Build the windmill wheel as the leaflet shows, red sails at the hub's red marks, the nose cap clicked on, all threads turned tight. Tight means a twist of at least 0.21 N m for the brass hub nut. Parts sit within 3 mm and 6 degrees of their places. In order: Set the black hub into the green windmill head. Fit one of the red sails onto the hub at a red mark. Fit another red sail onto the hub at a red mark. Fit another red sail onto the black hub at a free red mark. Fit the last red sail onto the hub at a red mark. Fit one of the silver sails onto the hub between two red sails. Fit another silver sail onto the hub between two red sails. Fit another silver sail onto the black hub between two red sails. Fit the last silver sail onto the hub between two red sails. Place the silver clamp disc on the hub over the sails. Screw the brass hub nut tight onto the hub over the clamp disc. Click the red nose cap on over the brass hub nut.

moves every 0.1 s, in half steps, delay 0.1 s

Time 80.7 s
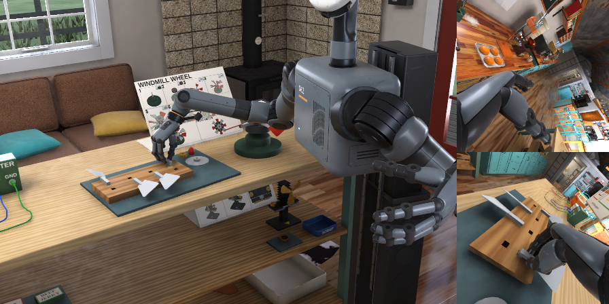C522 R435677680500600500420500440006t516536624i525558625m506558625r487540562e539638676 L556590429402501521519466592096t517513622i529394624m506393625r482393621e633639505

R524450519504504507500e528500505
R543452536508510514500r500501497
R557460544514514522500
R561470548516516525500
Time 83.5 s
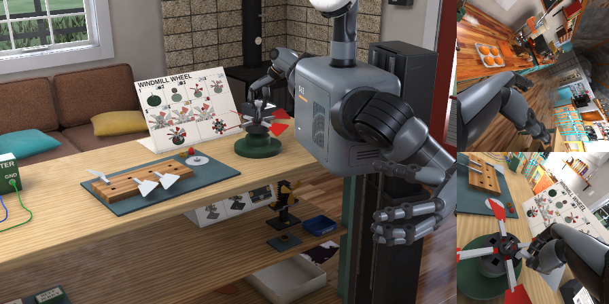C522 R522653743499600499401499515006t516536624i525558625m506558625r486543557e592627670 L556590429402501521519466592096t517513622i529394623m506393625r482393621e633639505

hold
hold
R499502498501498502500
R499504498499498503500
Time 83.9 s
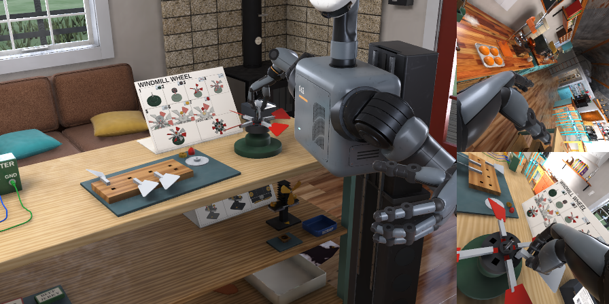C522 R522653743499600499401499515006t517536624i525558625m506558625r486543557e592627670 L556590429402501521519466592096t517513622i529394623m506393625r482393621e633639505

R500504500499498503500
R500506500
R500506500
R500508500
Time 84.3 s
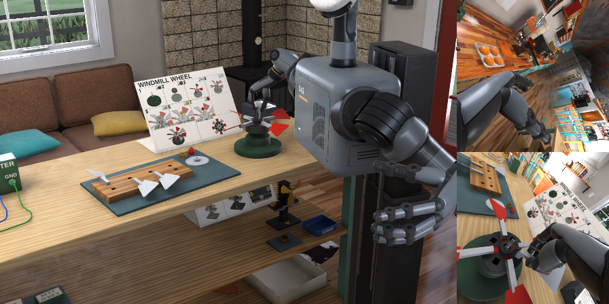C522 R522655743497600499401498514006t517536624i525558625m506558625r486543557e592628669 L556590429402501521519466592096t517513622i529394623m506393625r482393621e633639505

R500510500
R500514500
R500516500
R500518500
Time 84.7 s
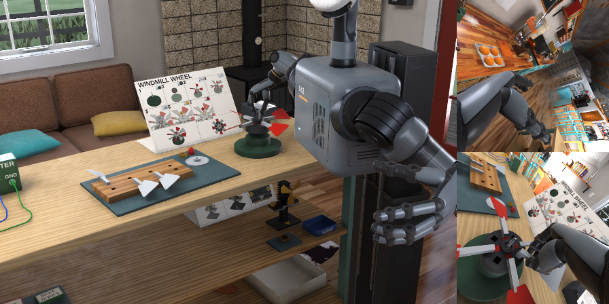C522 R522657743497600499401498514006t517536624i525558625m506558625r486543557e592628669 L556590429402501521519466592096t517513622i529394624m506393625r482393621e633639505

R498516501
R500510500
R500504500
hold
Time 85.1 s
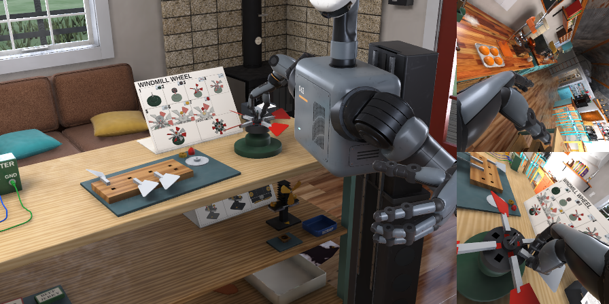C522 R522660743497600499401498514006t517536624i525558625m506558625r486543557e592630668 L556590429402501521519466592096t517513622i529394624m506393625r482393621e633639505

hold
Rt503518493i499490496m500492496
Rt501506498i500497499m500497499
Rt500499500i500501500m500501500
R500502500t500499500i500501500
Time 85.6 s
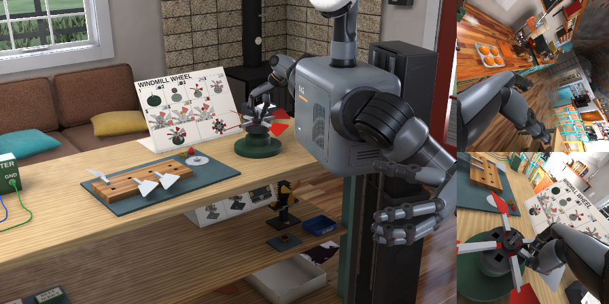C522 R522660743497600499401498514007t517535624i525559625m506558625r486543557e591630668 L556590429402501521519466592096t517513622i529394624m506393625r482393621e633639505

Rt500499500i500502500m500502500
Rt500498500i500503500m500502500
Rt500496500i501505500m500505500r500499502
Ri501506500m500503500r500499505
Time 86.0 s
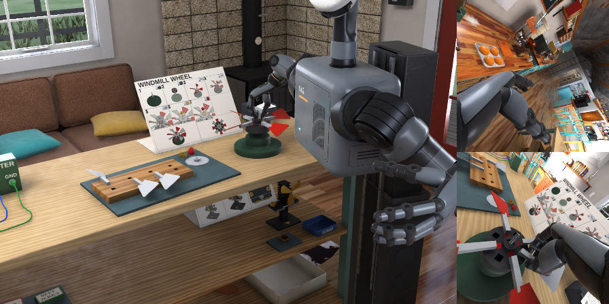C522 R522660743497600499401498514011t516533624i525560624m506561625r486543557e592630668 L556590429402501521519466592096t517513622i529394624m506393625r482393621e633639505

Rr500498506
Ri500504501r500498506
R500498500r500499505
R500486500r500500504
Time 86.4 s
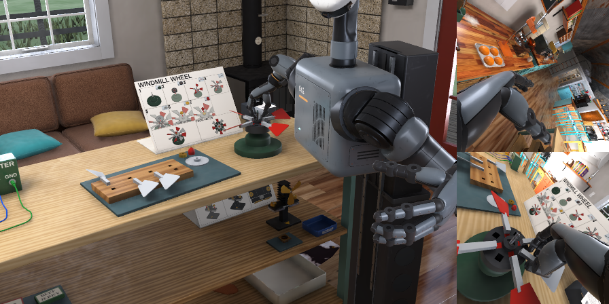C522 R522660743497600499401498514018t516529624i525565624m506564625r487541563e592630668 L556590429402501521519466592096t517513622i529394624m506393625r482393621e633639505

R496470497t501498500i500503500m500503500
R483454491505498502500i500501500r500500501
R469448481511496503500
R448462467521494504500t500499500i500499500
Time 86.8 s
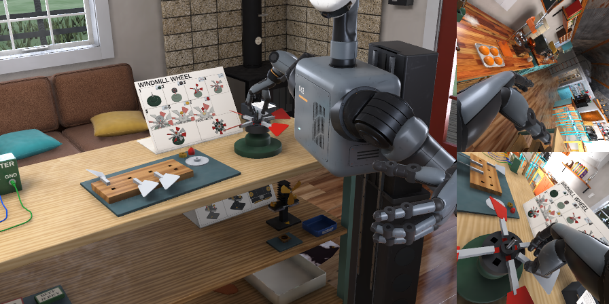C522 R521654743497600501401497513022t517528624i525568625m506566625r487540566e592628669 L556590429402501521519467592096t517513622i529394623m506393625r482393621e633639505

R430484457529490507500
R425500452533486509500
R428510453534484511500
R424514451530484513500
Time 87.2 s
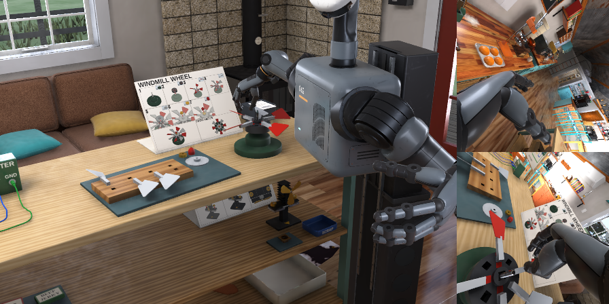C522 R507649735492598520401491505023t517527624i525567625m506567625r487540566e592632665 L556590429402501521519466592096t517513622i529394624m506393625r482393621e633639505

R418516447526482513500
R414520445515480510500e470534487
R412520441506480506500
R413520439499480503500
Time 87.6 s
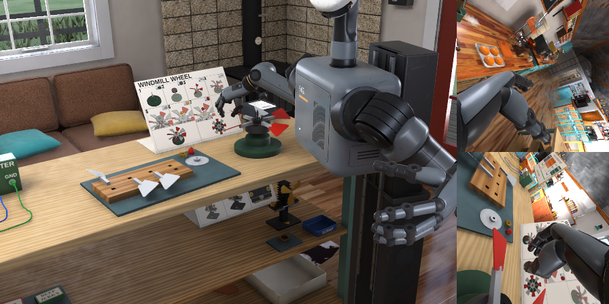C522 R489653724480591536402483489023t517527624i525567625m506567625r487540566e588640660 L556590429402501521519466592096t517513622i529394624m506393625r482393621e633639505

R414520436497478502500
R417520434497478502500
R420520430499480503500
R424520426499480503500
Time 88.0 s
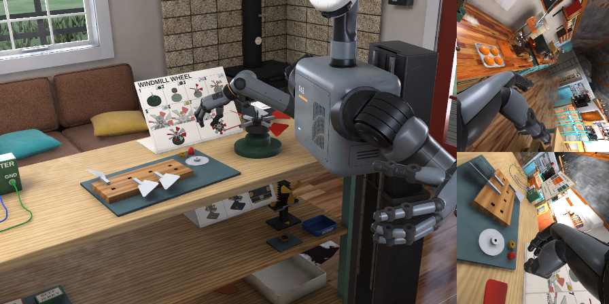C522 R470657710473591531405481474023t517527624i525567625m506567625r487540566e579643663 L556590429402501521519466592096t517513622i529394623m506393625r482393621e633639505

R428518421497478504500
R434518418497478502500e458518498
R438520413496480500500
R445518409493480495500
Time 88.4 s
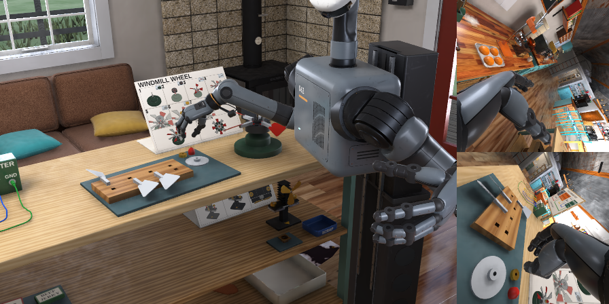C522 R456661695468591526410480461023t517527624i525567625m506567625r487540566e570647664 L556590429402501521519466592096t517513622i529394624m506393625r482393621e633639505

R452516410488480486500
R458516416485482477500
R462516423484484472500
R462516427483484470500
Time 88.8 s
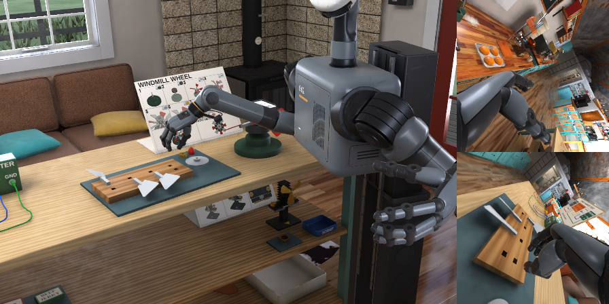C522 R443665673474596514416485449023t517527624i525567625m506567625r487540566e558647667 L556590429402501521519466592096t517513622i529394624m506393625r482393621e633639505

R464516426485486469500
R466520430490490474500
R469526437494492481500
R480526456494496490500
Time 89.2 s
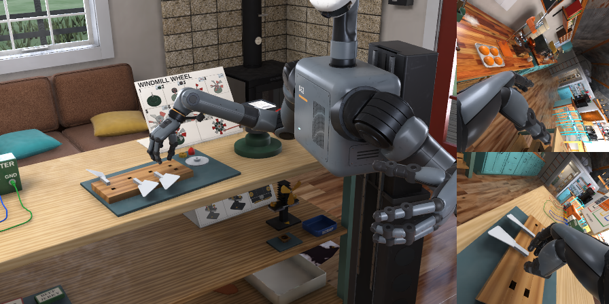C522 R435669657495600502419497441023t517527624i525567625m506567625r487540566e542645670 L556590429402501521519466592096t517513622i529394624m506393625r482393621e633639505

R492524477
R498516492
R499506498500500500500
hold
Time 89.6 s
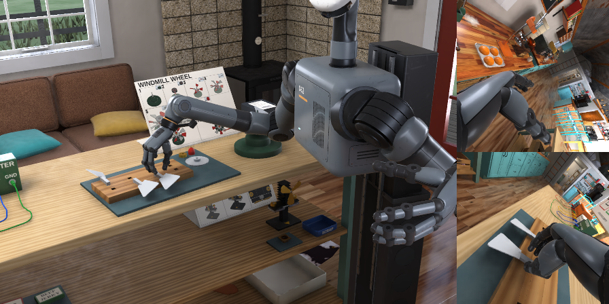C522 R433674651500600500420500440023t517527624i525567625m506567625r487540566e537646668 L556590429402501521519466592096t517513622i529394624m506393625r482393621e633639505

hold
R500500500
hold
hold
R500506500
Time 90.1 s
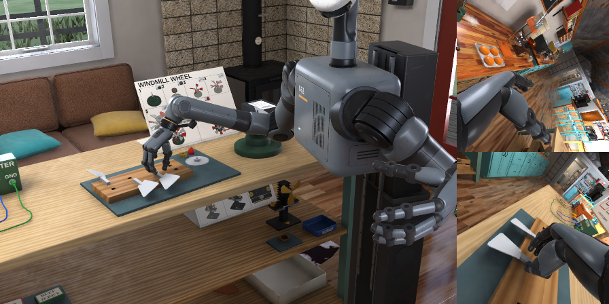C522 R433675651500600500420500440023t517527624i525567625m506567625r487540566e537646668 L556590429402501521519466592096t517513622i529394624m506393625r482393621e633639505

R500514500
R500518500
R500518500
R500514500
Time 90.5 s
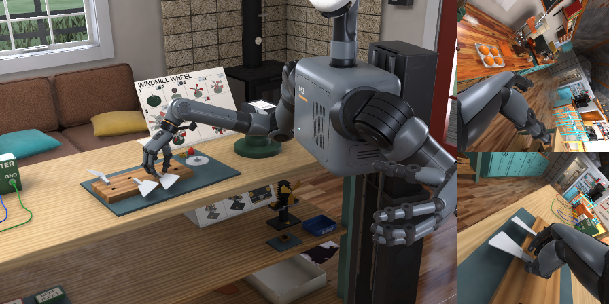C522 R433677650500600500420500440023t517527624i525567625m506567625r487540566e538647667 L556590429402501521519466592096t517513622i529394624m506393625r482393621e633639505

R500512500
hold
hold
Rt500503500i500496500m500496500
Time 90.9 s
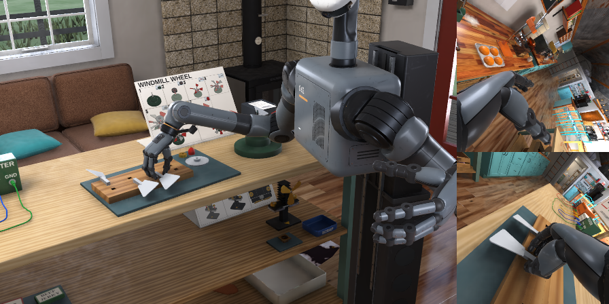C522 R433679650500600500420500440023t517527624i525567625m506567625r487540566e538647667 L556590429402501521519466592096t517513622i529394624m506393625r482393621e633639505

Rt500505500i499494500m500494500
Ri499494500
Rt500506500i499493500m500494500
Rt500506500i499493500m500494500
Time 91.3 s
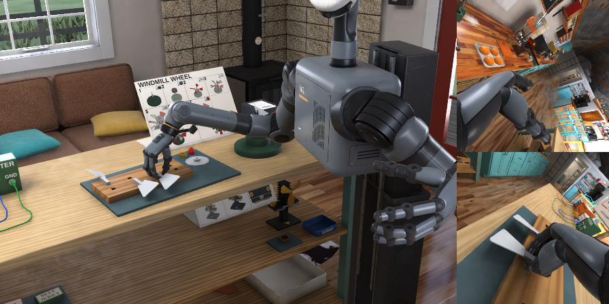C522 R433679651500600500420500440015t517530624i525561625m506561625r487540566e538647667 L556590429402501521519466592096t517513622i529394623m506393625r482393621e633639505

Ri499493499m500494499
Rt500502499i500497499m500498499
Rt501511496i500494497m500495497r500500499
Rt502520493i499491497m500492496r500500497
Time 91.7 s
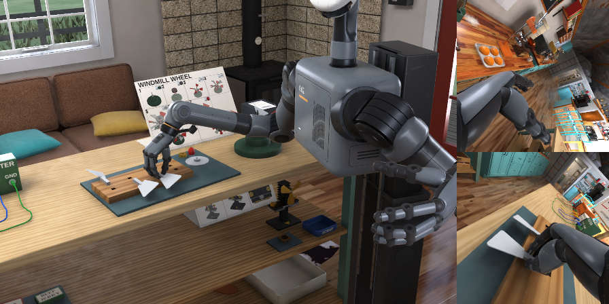C522 R433679650500600500420500440009t516532624i524557625m506558625r487540566e538647667 L556590428402501521519466592096t517513622i529394624m506393625r482393621e633639505

Rt503526490i499488495m500489494
R500500500t503524491r500500497
R500490500i499488495m500488494r500500497
R501478502
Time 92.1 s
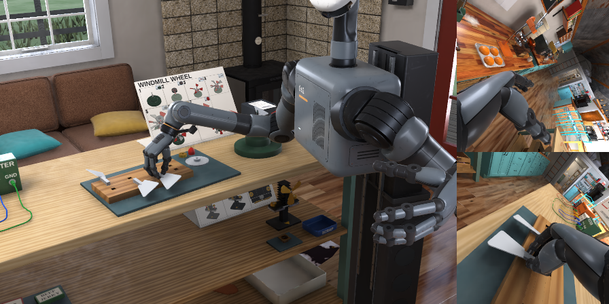C522 R433679650500600500420500440006t516534623i524557625m506558624r487540563e538647667 L556590429402501521519466592096t517513622i529394623m506393625r482393621e633639505

R502464503m500489495r500500497
R505456509501500502500e497496504
R516456532502502508500r500500497
R528460555503506514500
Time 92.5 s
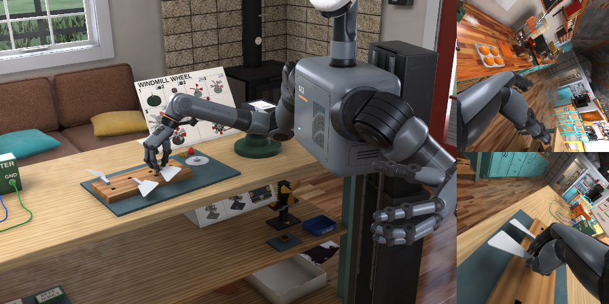C522 R433671652499600500420499440006t516534623i524557625m506558624r487540560e538646668 L556590429402501521519466592096t517513622i529394624m506393625r482393621e633639505

R535468567507510521500
R538476568511514528500t504524491r500501499
R537480566514516529500
R537480566516516528500
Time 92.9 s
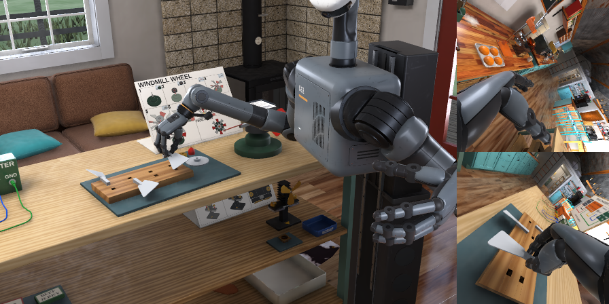C522 R441665667481598508416488447006t516534623i524557625m506558624r487541558e551646669 L556590429402501521519467592096t517513622i529394624m506393625r482393621e633639505

R540480572516516525500r500501499
R544482579514518522500
R546480582510520513500
R549478585505520504500
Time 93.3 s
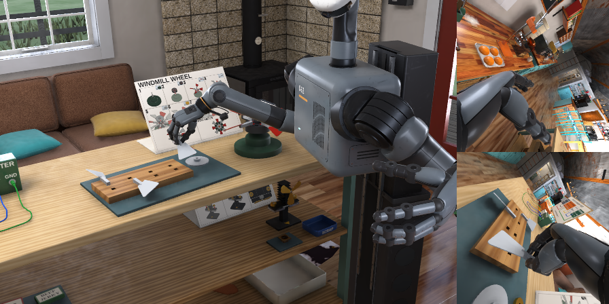C522 R449661683466592521413478456006t516534623i524557625m506558625r487542557e566648665 L556590429402501521519466592096t517513622i529394623m506393625r482393621e633639505

R551476584503520501500
R553476583502522499500
R558476580502522499500
R562476575503520498500e528490496
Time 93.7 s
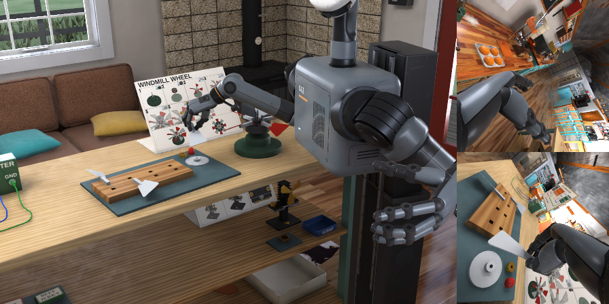C522 R461655702469591528407478470006t516534623i524557625m506558625r487542557e574645664 L556590429402501521519466592096t517513622i529394624m506393625r482393621e633639505

R568474569503520496500
R574474564501522497500
R581474551499522498500
R589476537497520495500
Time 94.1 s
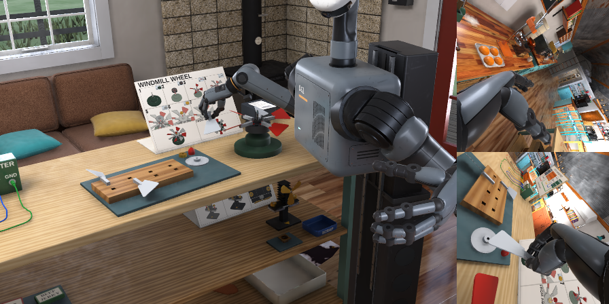C522 R477650717475591533403480485006t516534623i524557625m506558625r487542557e581642663 L556590429402501521519466592096t517513622i529394624m506393625r482393621e633639505

R588478518488518491500
R584480503479518487500
R578484493473518485500
R573490487471516484500
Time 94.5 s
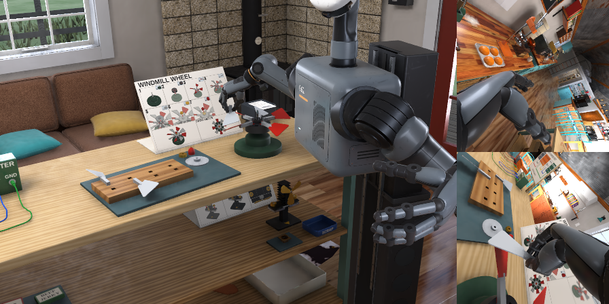C522 R496645720486596526401486500006t516534623i524557625m506558625r487542557e590638660 L556590429402501521519466592096t517513622i529394624m506393625r482393621e633639505

R572498485469514485500
R573506487470514487500
R565522489475510489500
R551536490483506494500
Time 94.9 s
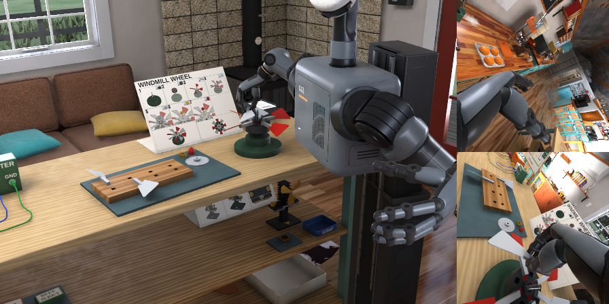C522 R513646716497600505401497513006t516534623i524557625m506558625r487542557e597634658 L556590429402501521519466592096t517513622i529394624m506393625r482393621e633639505

R528536493491504496500
R510530497
R502518499
R500508500
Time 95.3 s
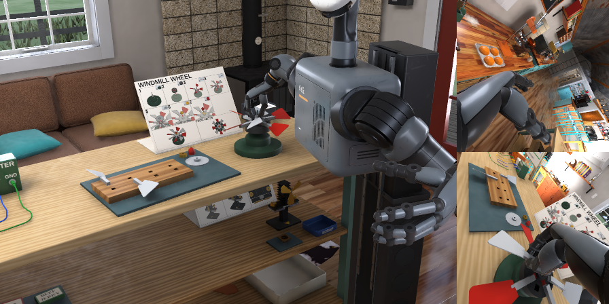C522 R518653715500600499401500515006t516534623i524557625m506558625r487542557e600635653 L556590429402501521519466592096t517513622i529394624m506393625r482393621e633639505

hold
hold
hold
R498502501496502500500
R495504503494506501500
